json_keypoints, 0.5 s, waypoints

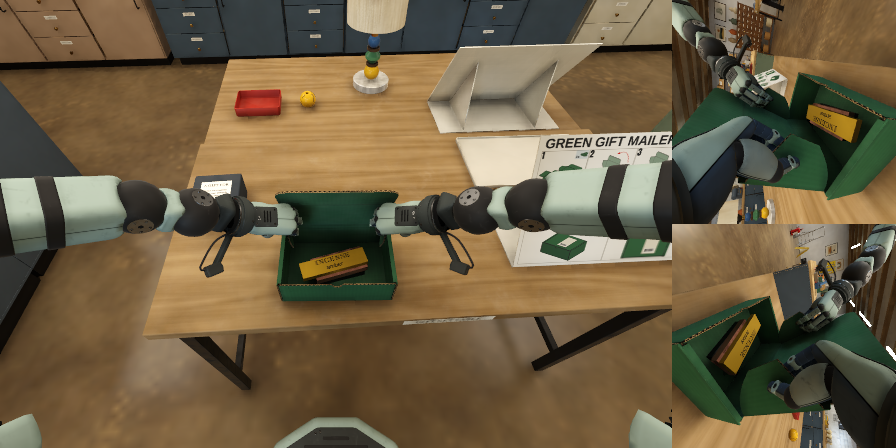R 498 -96 158, 48 9 -87, 1 99 11, 0, tips 14 31 103, 18 42 105, 4 39 102, -10 39 102. L 496 94 158, 48 -8 -87, -3 99 -11, 0, tips 13 -33 104, 18 -44 104, 3 -41 104, -10 -39 102. Base. Head 0 53. Camera 126 0 667, 61 0 -80, 0 -100 0
{"right": {"points": [440.5, -106.6, 262.6, 498.2, -106.0, 156.9, 498.3, -86.1, 159.0], "thumb": [13.6, 31.2, 103.3], "index": [17.6, 41.5, 104.9], "middle": [4.2, 39.4, 102.4], "ring": [-10.4, 38.5, 101.9]}, "left": {"points": [438.7, 104.1, 263.4, 495.7, 104.1, 157.4, 496.4, 84.3, 159.6], "thumb": [13.0, -33.0, 103.5], "index": [17.7, -43.7, 104.4], "middle": [2.6, -40.8, 103.6], "ring": [-10.4, -38.5, 101.7]}, "base": [0.0, 0.0, 0.000], "head": [-0.001, 0.919]}

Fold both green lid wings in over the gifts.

{"right": {"points": [410.8, -111.7, 191.4, 502.7, -111.0, 113.6, 502.1, -91.2, 115.7], "thumb": [16.2, 62.2, 85.3], "index": [15.1, 19.3, 91.7], "middle": [4.2, 31.8, 98.5], "ring": [-9.5, 33.7, 99.0]}, "left": {"points": [409.4, 110.0, 193.2, 500.8, 111.0, 114.9, 500.6, 90.6, 117.1], "thumb": [15.2, -64.5, 85.3], "index": [15.6, -23.1, 93.5], "middle": [4.6, -31.5, 98.0], "ring": [-9.6, -35.1, 99.7]}, "base": [0.5, 0.0, -0.001], "head": [-0.014, 0.920]}
